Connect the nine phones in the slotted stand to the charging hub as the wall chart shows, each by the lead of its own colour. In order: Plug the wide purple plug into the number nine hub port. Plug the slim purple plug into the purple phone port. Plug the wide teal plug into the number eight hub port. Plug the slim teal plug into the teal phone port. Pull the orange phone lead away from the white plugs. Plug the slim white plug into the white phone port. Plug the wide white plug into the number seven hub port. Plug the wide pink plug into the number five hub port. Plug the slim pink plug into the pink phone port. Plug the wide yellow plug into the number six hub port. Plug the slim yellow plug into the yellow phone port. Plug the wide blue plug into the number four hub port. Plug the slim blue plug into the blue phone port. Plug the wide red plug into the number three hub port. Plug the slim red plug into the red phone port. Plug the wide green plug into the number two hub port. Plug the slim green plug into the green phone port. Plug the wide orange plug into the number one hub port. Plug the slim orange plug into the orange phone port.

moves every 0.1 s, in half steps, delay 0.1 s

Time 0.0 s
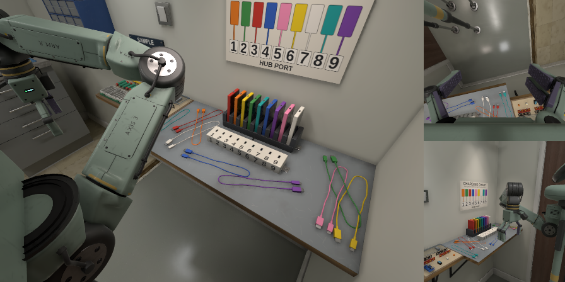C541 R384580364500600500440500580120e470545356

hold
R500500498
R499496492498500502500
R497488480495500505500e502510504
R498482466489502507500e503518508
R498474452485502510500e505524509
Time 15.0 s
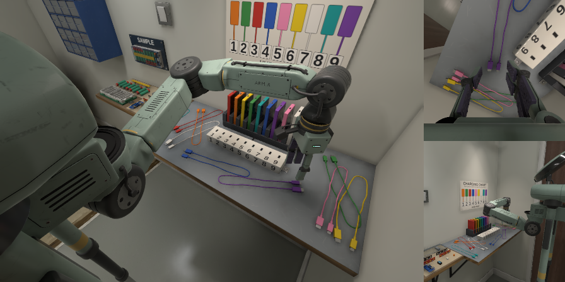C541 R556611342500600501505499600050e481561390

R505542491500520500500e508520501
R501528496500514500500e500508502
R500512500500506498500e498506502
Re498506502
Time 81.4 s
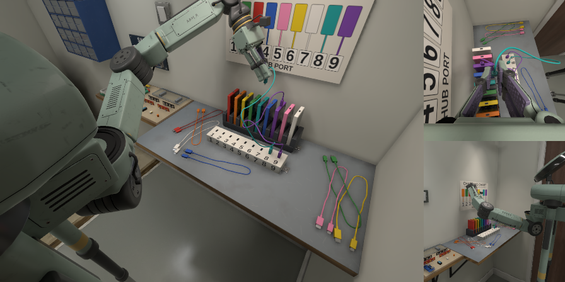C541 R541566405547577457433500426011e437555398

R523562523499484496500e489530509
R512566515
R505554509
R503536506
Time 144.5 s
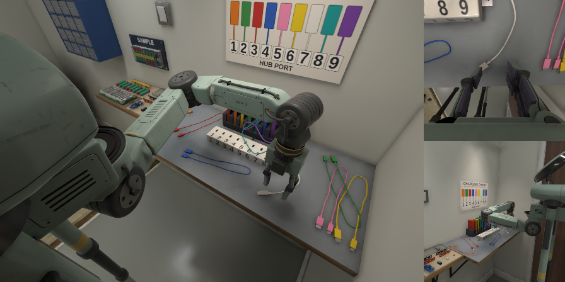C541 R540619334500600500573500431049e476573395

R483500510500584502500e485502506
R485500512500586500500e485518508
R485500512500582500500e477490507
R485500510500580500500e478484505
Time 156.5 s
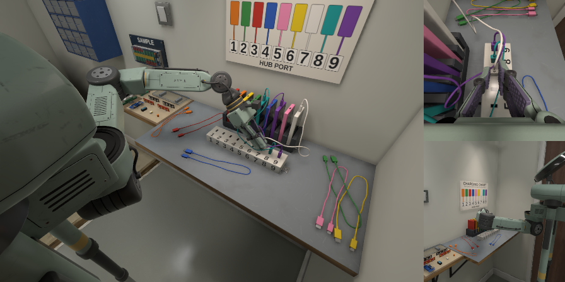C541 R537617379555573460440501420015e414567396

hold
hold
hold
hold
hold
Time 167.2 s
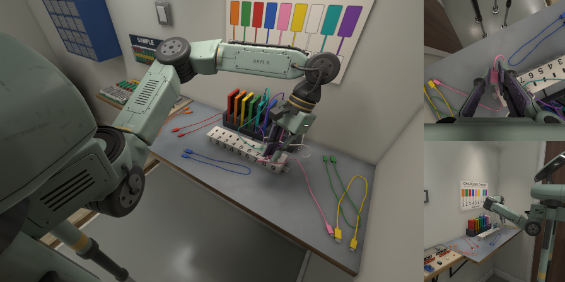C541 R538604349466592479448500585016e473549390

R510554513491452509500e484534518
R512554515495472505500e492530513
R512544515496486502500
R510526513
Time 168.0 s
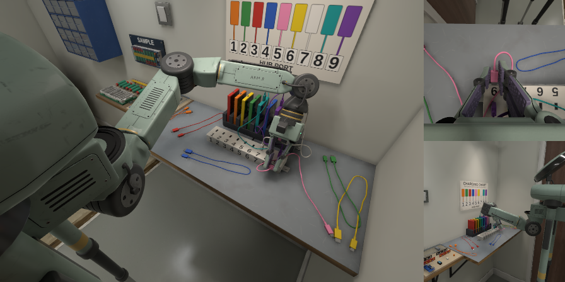C541 R543619355470586459420500560016e472559393

R512484517
R512488517
R509494511
R502498504502500498492
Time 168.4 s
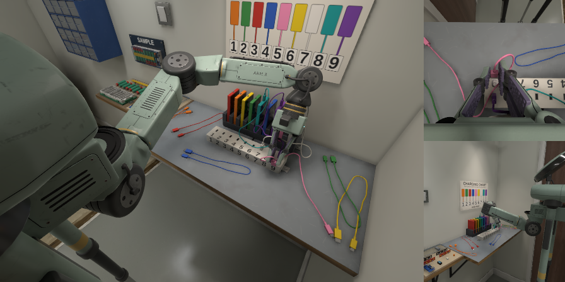C541 R545615358470586459420500560016e474558393

hold
R500500502500500500500
hold
hold
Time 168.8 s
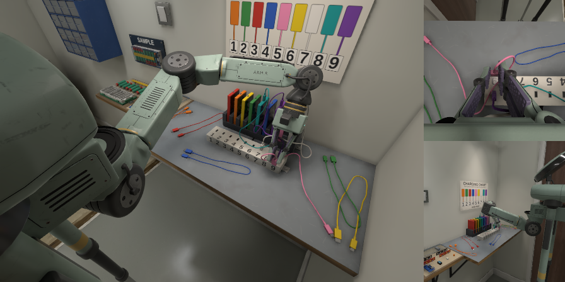C541 R546615359470586460420500560015e474558392

hold
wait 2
R500480500500496500500
R500460500500488500500e490478497
R500448500498470500500e474478503
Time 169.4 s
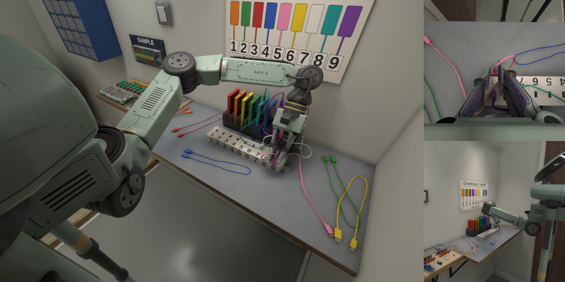C541 R546614359470586459419500559015e474558392

R498450500494452503500e455496514
R490456513490436503500e427518527
R478462531490426501500e399520531
R466472549488420502500e379532531
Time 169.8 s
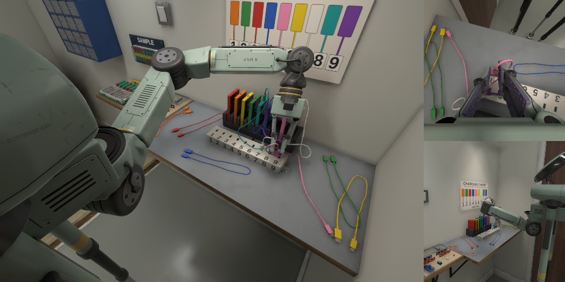C541 R545604360484585450405500530015e464556395

R461484557488422500500e370530521
R458492564488420498500
R458490564490420497500
R459490558492428497500
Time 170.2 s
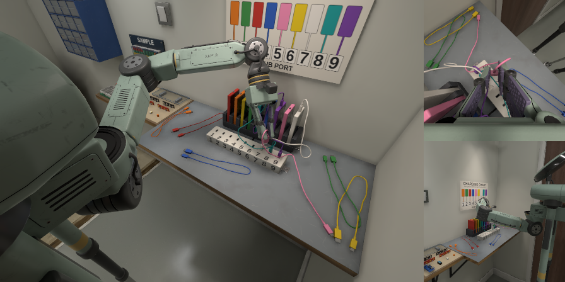C541 R537599371518580443405500470015e436561399

R464494553494436497500e389484470
R470508546493444495500e409488469
R476524535496456497500
R487544522498474498500
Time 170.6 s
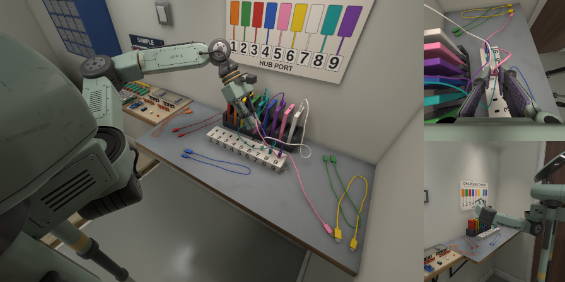C541 R529598383546576455430500428015e412559394

R494554513500486498500
R497548504
R498534500
R500516500
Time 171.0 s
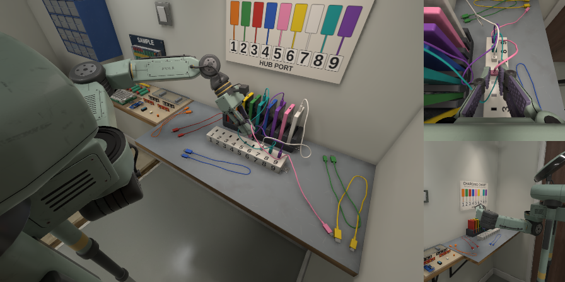C541 R527609386553575460440500420015e406564393

hold
R500500500
hold
hold
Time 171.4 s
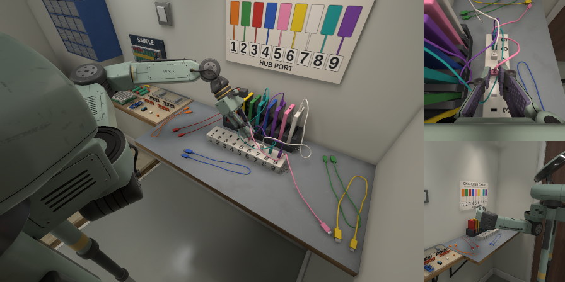C541 R527611386553575461440500420015e406564393

hold
hold
hold
hold
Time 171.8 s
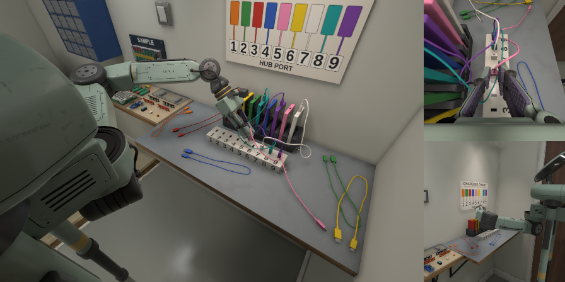C541 R527611386553575461440500420015e406564393

hold
hold
R497502510
R495504521
R494512519
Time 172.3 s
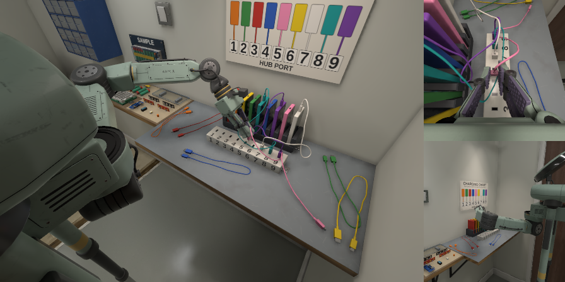C541 R527611388553575461440500420015e406565393

R495520509e500502500
R490516497e491498495
R483506492
R487500496
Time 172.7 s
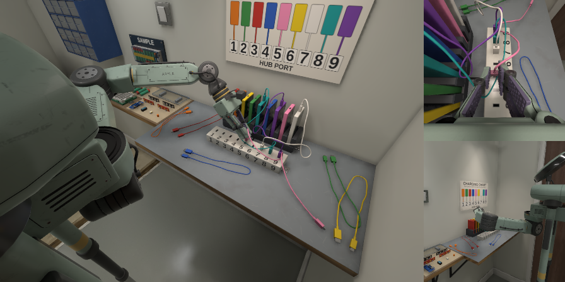C541 R525614389553575461440500420015e405565393

R496500501
hold
hold
hold
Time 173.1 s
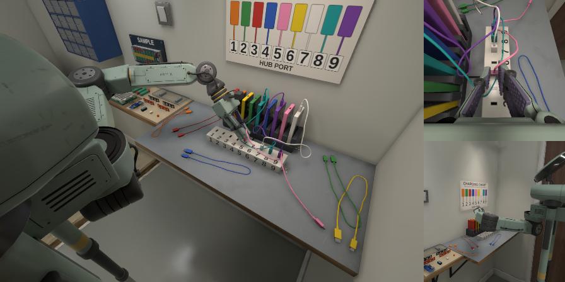C541 R524614388553575461440500420015e404565392

hold
R500504500
R500508500
R500510500
R500510500
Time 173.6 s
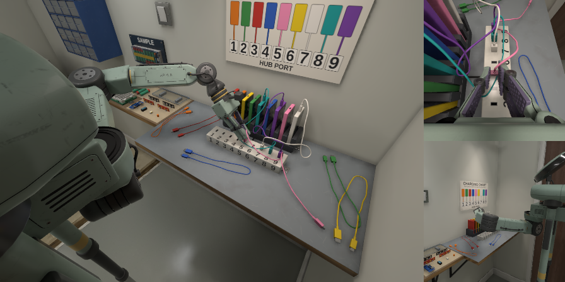C541 R524615388553575461440500420015e404566392

R500514500
R500516500
R500518500
R500520500
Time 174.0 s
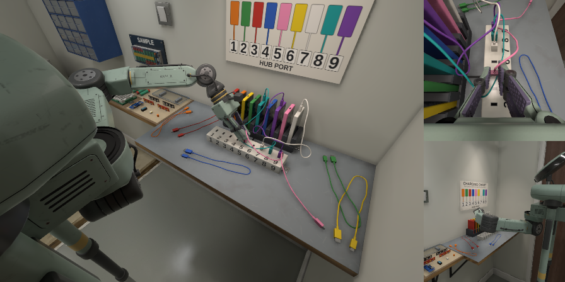C541 R524616389554575460440500420015e403567392

hold
hold
hold
hold
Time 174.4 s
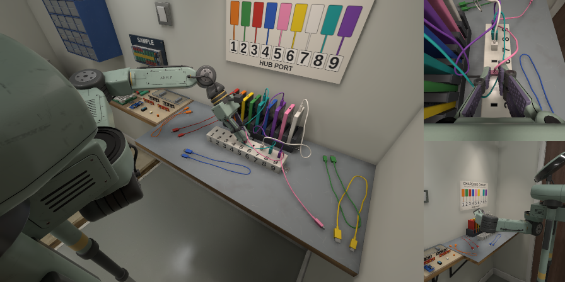C541 R524617389554575460440500420015e403568392

hold
hold
hold
hold
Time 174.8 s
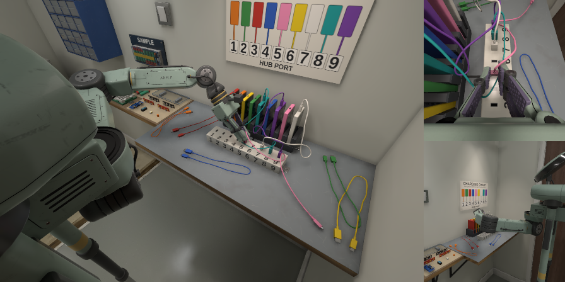C541 R524617389554575460440500420015e403568392

hold
hold
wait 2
R500506500
R500502500500500502510
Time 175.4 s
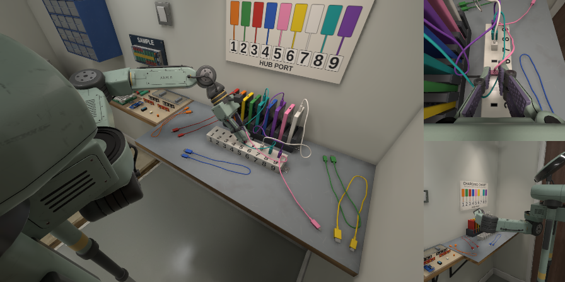C541 R524617389554575460440500420015e403568392

R500502500500500502509
hold
hold
R496498501
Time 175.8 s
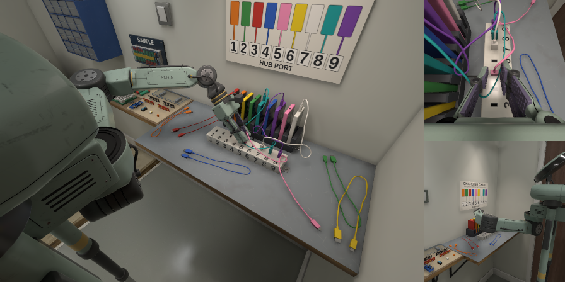C541 R524617389553575460440500420024e404567392

R483484510
R469470522502500502500
R463456527507500507500
R465448527510500515500
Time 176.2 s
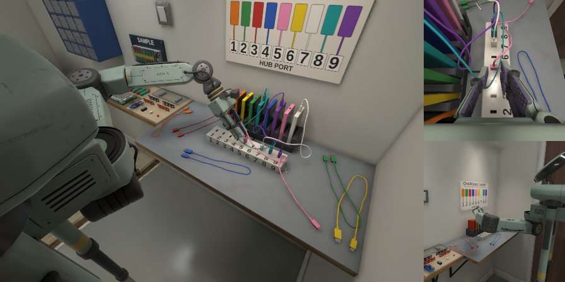C541 R520613392552576462440500420024e401566391

R476448517515504520500
R487454506519512524500e534452502
R504468483517528520500
R518482464512546513500
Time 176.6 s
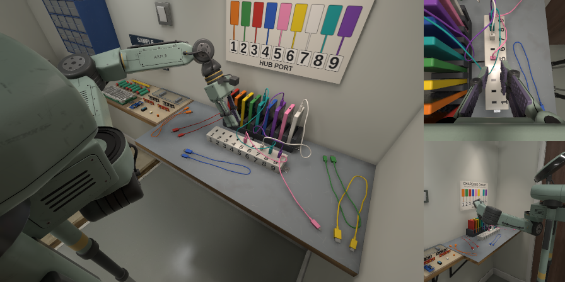C541 R515602394538587468436501423024e403556389

R531492446509564509500
R540494430509578507500e601502534
R543494426511584505500e610496526
R543494424512586502500e613494518
